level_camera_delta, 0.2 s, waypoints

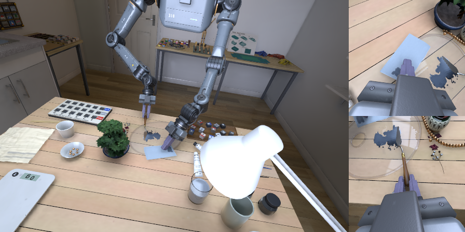R -93 595 774, 0 81 -59, -99 -6 -9, 16. L 31 595 540, -48 78 -41, -65 1 76, 0. Base. Camera 616, 8 59 80, 99 -13 0

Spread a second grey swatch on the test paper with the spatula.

R514501514500500498484 L501504502501500500501
